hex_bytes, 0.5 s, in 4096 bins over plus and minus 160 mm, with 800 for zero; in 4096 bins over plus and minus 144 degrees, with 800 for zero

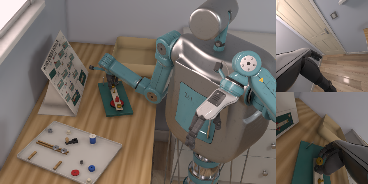R -82 1135 1778, 0 100 0, 34 0 94, 31, tips 15 24 125, 24 70 125, 6 70 126. L 215 684 839, 0 100 0, 76 0 65, 96, tips 15 12 123, 21 -106 124, 4 -106 125. Base. Camera 1188, 3 55 83, 100 -5 0

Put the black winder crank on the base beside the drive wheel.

800800800800800800AC9800800800800800800800800800800800800800800800000800800800800800800800800800800800800
